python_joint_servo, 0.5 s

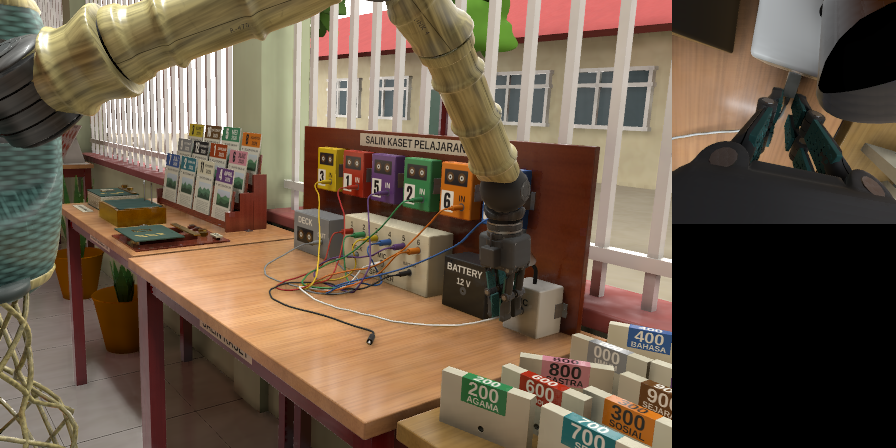R joints 128 47 1 85 -46 -35 12, 743 -657 63, 12 -2 -99, -25 -97 -1, 14. Torso joints 690. Base. Camera -326 -1123 425, 76 63 -18, 64 -77 3
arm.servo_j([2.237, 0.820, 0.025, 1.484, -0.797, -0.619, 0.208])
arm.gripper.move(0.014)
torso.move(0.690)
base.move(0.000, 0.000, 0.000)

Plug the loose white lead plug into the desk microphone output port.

arm.servo_j([2.235, 0.822, 0.029, 1.480, -0.794, -0.624, 0.203])
arm.gripper.move(0.030)
